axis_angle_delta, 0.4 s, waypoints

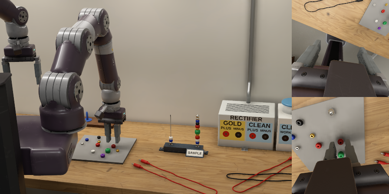R 444 -290 45, 1 0 -100, -25 -97 -1, 25. L 350 -4 316, 0 0 -100, 0 -100 0, 94. Base. Camera -1230 -461 823, 94 2 -34, 1 -100 -3

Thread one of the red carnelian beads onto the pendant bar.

right position: -0.1 0.1 -2.4
left position: 0.0 0.0 0.0; rotation: -0.81 -0.59 0.03 0.1
base: 0.0 0.0 0.0
